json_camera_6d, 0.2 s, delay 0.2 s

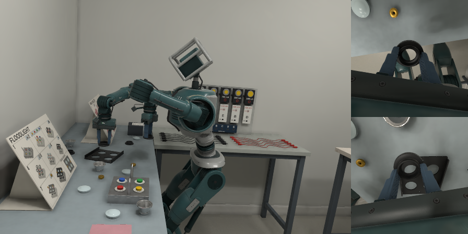R -371 125 1466, -9 95 29, -100 -8 -3, 41. L -148 93 1510, -9 98 20, 27 -17 95, 40. Base. Camera 574, 9 -98 -20
{"right": {"position": [-0.371, 0.125, 1.466], "rotation": [0.003, 0.288, -0.958, -0.996, -0.084, -0.028], "gripper": 0.041}, "left": {"position": [-0.148, 0.093, 1.510], "rotation": [-0.959, -0.135, 0.251, 0.272, -0.172, 0.947], "gripper": 0.040}, "base": [0.000, 0.000, 0.000]}

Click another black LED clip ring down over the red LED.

{"right": {"position": [-0.371, 0.125, 1.466], "rotation": [0.002, 0.289, -0.957, -0.996, -0.086, -0.028], "gripper": 0.031}, "left": {"position": [-0.148, 0.093, 1.510], "rotation": [-0.959, -0.135, 0.250, 0.272, -0.172, 0.947], "gripper": 0.031}, "base": [0.000, 0.013, 0.038]}
